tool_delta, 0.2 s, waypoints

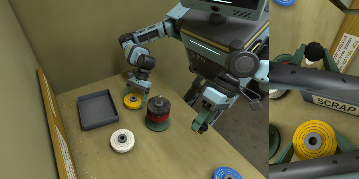R -26 655 620, -33 82 -47, -81 1 58, 96. L 186 447 313, -42 84 -34, -69 -54 -48, 44. Camera 675, -2 68 73, 100 3 0

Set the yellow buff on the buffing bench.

R501500499500500500514 L500500500500500500489
